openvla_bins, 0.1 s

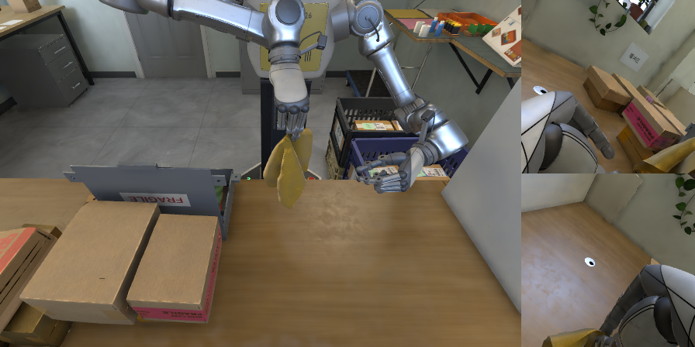R 73 -89 604, 1 72 69, 9 69 -72, 0, tips 17 43 133, 18 58 134, 7 49 68, -11 47 60. L 252 1 661, -93 12 35, 18 -68 71, 7, tips 16 -34 134, 17 -67 135, 7 -47 80, -11 -44 71. Base. Camera 682, -1 -72 -69

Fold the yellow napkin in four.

127 128 128 128 132 131 0 128 128 128 128 128 128 128 128 128 128 128 128 126 126 128 130 125 133 23 128 128 128 128 128 128 128 128 128 128 128 128 128 128 128
